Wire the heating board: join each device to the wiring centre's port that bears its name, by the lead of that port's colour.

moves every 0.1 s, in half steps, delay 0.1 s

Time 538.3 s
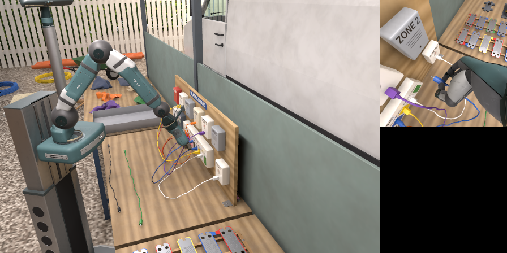C524 R496676586531572562529555421002t519534606i519556608m506545563e409560573

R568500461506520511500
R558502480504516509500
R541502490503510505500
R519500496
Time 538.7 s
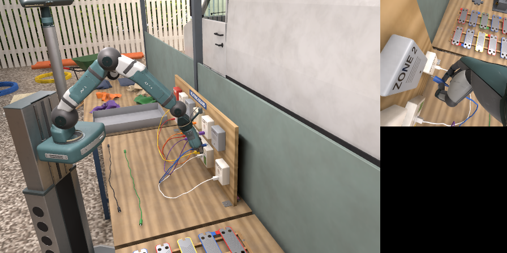C524 R509676580534573560513559421002t519534606i519556608m506545563e416566572

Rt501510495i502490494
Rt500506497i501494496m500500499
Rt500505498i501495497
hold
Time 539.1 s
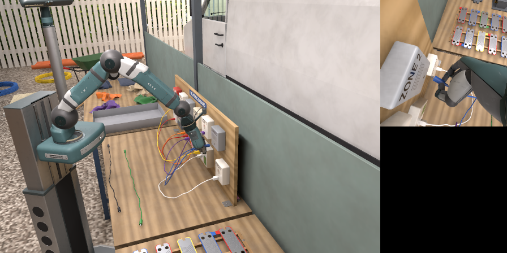C524 R511676579534573560512560421002t519534607i518557608m506545563e417567572

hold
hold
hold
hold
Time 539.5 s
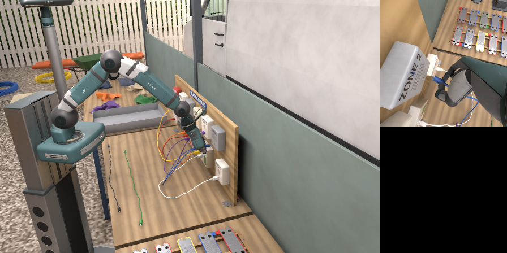C524 R511676579534573560512560421002t519534607i518557608m507545562e417567572

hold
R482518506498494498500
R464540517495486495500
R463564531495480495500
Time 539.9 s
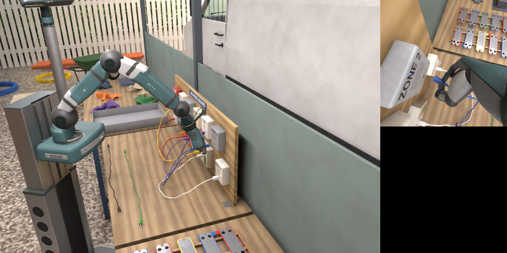C524 R510678580534573560513559421002t519534607i518557608m507545562e417567572

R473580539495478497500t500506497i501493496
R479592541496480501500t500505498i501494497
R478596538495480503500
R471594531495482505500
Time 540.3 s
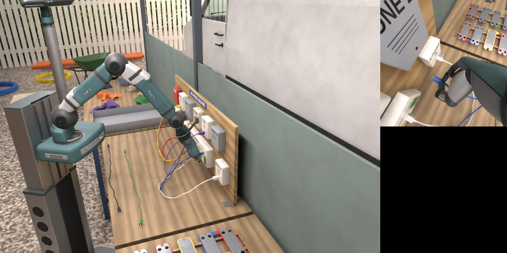C524 R503696588525575562527556421003t519533607i518557608m507545562e424575576

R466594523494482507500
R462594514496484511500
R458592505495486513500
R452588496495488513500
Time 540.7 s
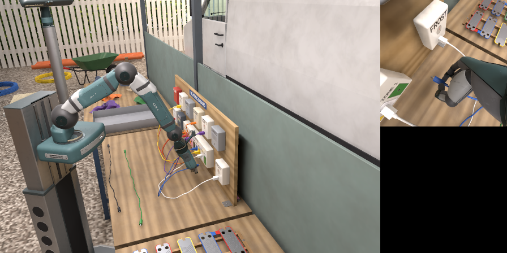C524 R496714593514578561534554423003t519533607i518557608m507545562e429584578

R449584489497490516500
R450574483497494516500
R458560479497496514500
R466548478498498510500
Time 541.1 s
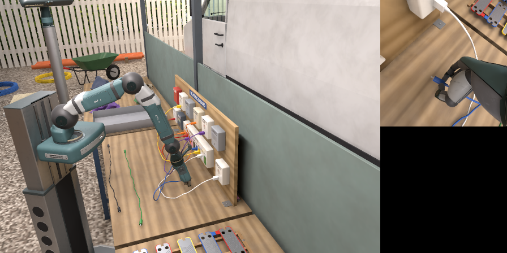C524 R484734590500581559533556424003t519533607i518557608m507545562e435596577

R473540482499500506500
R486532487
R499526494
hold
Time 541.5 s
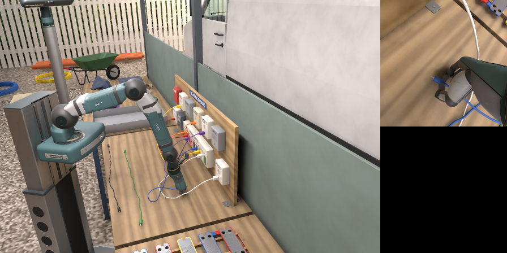C524 R479741587496581559531557424003t519533607i518557608m507545562e437601576

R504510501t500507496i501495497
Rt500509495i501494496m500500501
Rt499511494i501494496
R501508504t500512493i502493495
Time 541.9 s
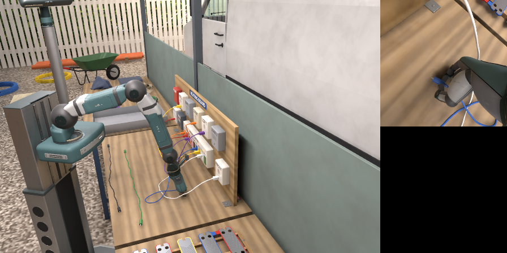C524 R480742586497581558531556424003t519532608i519554607m507545562e437602575

Rt500509495i501494496
Rt500503499i500498499
Rt500499500i499501500
Rt500496501i499504500
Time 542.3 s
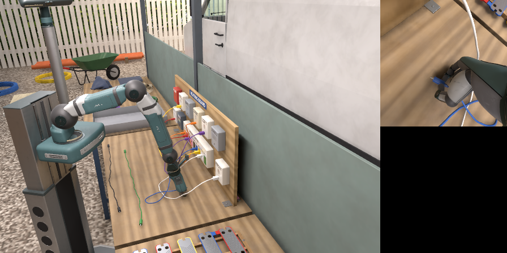C524 R480742586497581558531556424003t519532608i519554608m507545563e437602575

Rt500495500i499506500
Rt499492498i498516500m500499505
Rt498493498i498519502m500500505
Rt498496498i497521503m500499504
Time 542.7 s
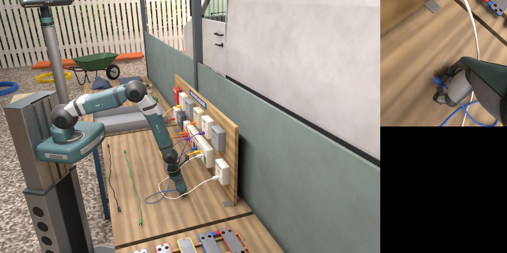C524 R480742586497581558531556424011t519524608i519555603m507545565e437602575

Rt499503499i497521504m500498505
Ri497520505m500498505
Ri497520506
Ri496520506
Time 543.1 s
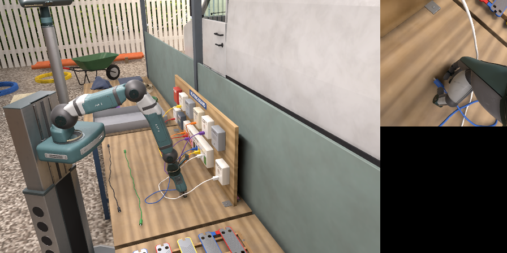C524 R480741586497581558532556424013t517525607i519562603m507543571e437601575

Ri496521506m500501502
R498510508i496522506
R498510508i496522506
R498510508501502504500
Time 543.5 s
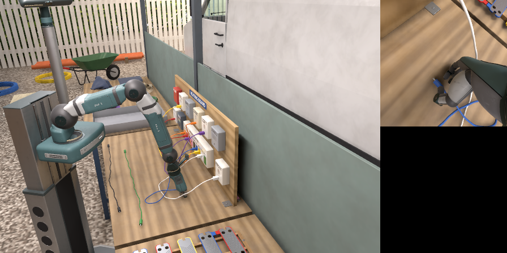C524 R480741586497581558532556424013t517526606i518565606m507543573e437601575

R498506510i497520505
R492492510i497519504
R484476509
R472458508i498509501
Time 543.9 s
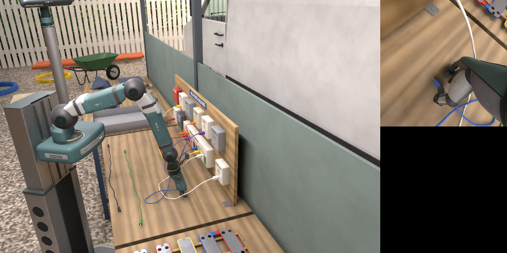C524 R480739586497581558531556424019t517526606i516576610m507544574e436599575

R468444507i501494499
R476460505i502485497
R491486502i502484497
R500500502
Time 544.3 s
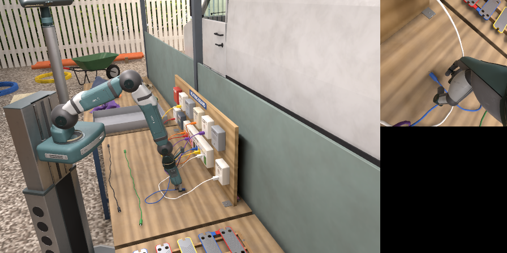C524 R474730586497581559531557423019t517526606i516575610m507544574e432590575

Ri501495499
hold
hold
R499484484497486497500
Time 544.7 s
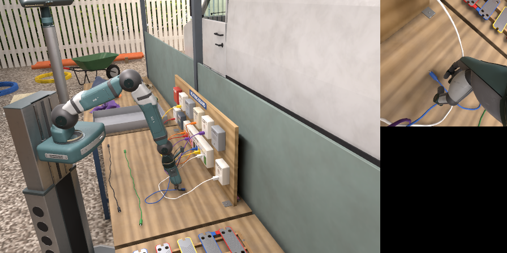C524 R474730587496581559530557423015t517526606i517568608m507544574e432590575

R493468464495472495500
R478468440491466492500
R461480424490468492500
R452490416488470491500
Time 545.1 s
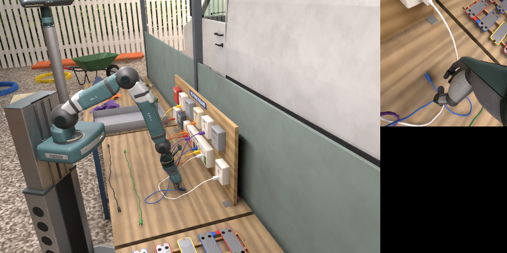C524 R472726579490583554544553427015t517526606i517568608m507544574e430585571

R450494416486470491500
R450498418484470490500
R454500421484470488500
R459500426482472488500
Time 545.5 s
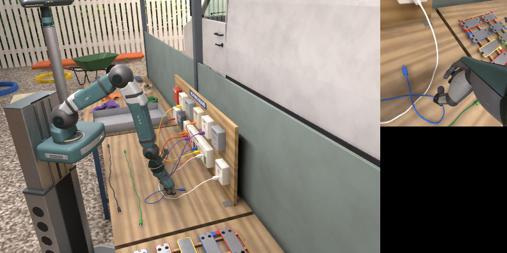C524 R461724562485589543563542435015t517526606i517568608m507544574e426581559

R463500433480472490500
R468502438480474490500
R473502443480474490500
R478502448477474491500
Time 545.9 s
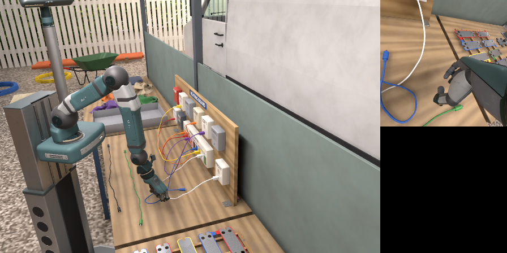C524 R454724547486595527579528445015t517526606i517568608m507544574e424580550

R481502453477474491500
R484504458477476491500
R488504463475476493500
R489502465475476493500
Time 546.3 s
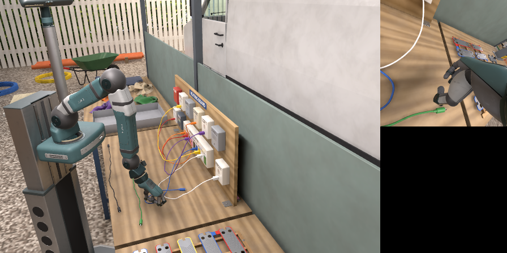C524 R450725536490599506590512459015t517526606i517568608m507544574e422582542

R491500465475476493500
R493502466473478492500
R493504464473480492500
R490504459471482492500
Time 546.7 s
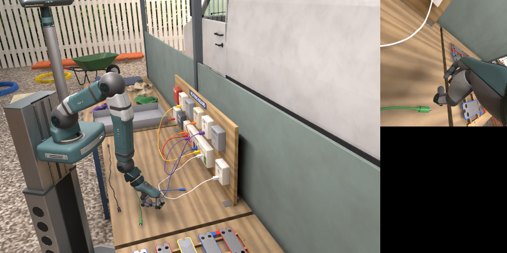C524 R448726528496599486596500474015t517526606i517568608m507544574e422585538

R487502456471484494500
R488500471
R495500487494498499500
R498500498498500500500
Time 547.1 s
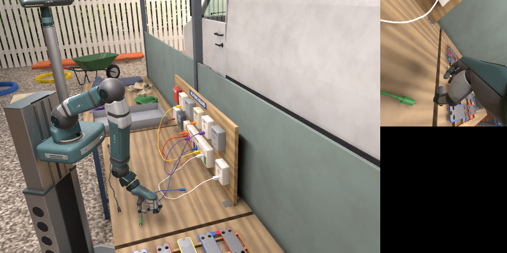C524 R447726520501596471598494483015t517526606i517568608m507544574e422588534

hold
hold
B500500503
B500500509
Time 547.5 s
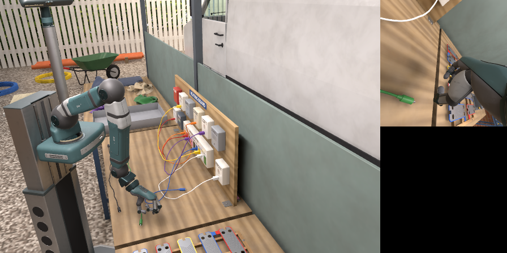C524 R447726520501595470598493483015t517526606i517568608m507544574e422588534

B500500517
B500500524
R502500500 B500500530
B500500536
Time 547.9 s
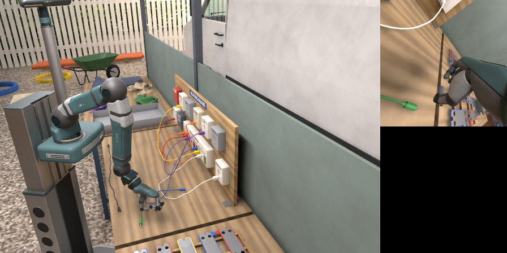C524 R449726526503595470599493488015t517526606i517568608m507544574e423588538

B500500542
R500500502 B500500547
B500500553
B500500558
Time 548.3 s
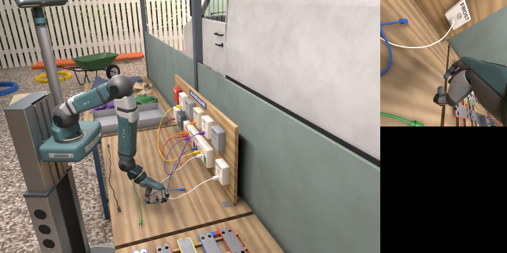C524 R455726540507595471600493501015t517526606i517568608m507544574e427588548

B500500564
B500500568
B500500572
R500500502 B500500575
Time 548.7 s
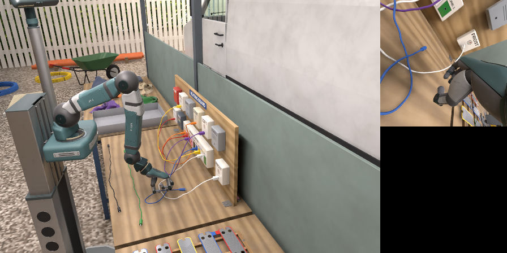C524 R460726566513595473597493523015t517526606i517568608m507544574e432588569

B500500579
R500500502500500500500 B500500581
B500500583
B500500585
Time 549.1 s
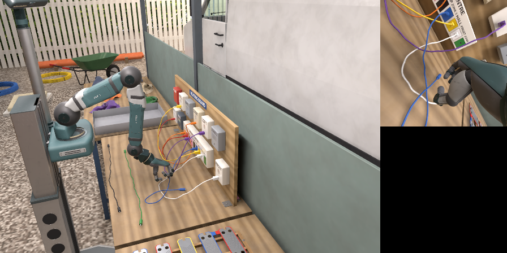C524 R459726591518595476590493542015t517526606i517568608m507544574e431588585

B500500587
B500500588
B500500588
B500500587
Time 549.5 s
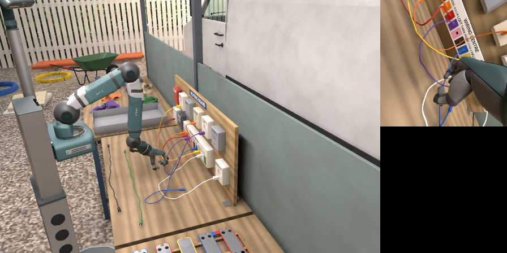C524 R452726620524595482577493564015t517526606i517568608m507544574e426588608

B500500586
B500500585
B500500583
R500500500 B500500580
